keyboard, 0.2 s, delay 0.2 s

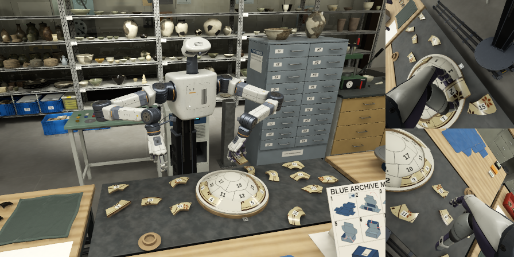R -168 643 1102, -15 94 31, 40 34 -85, 96, tips 15 -12 123, 23 106 124, 6 106 125, -10 40 66, -21 39 60. L 239 726 1264, 33 94 9, 92 -34 17, 46, tips 15 -15 124, 24 -77 125, 6 -76 125, -10 -43 56, -22 -42 51. Base. Camera 849, -1 40 92, 100 2 0

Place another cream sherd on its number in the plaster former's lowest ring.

L> a56 f7 s11 e17 l2 x14
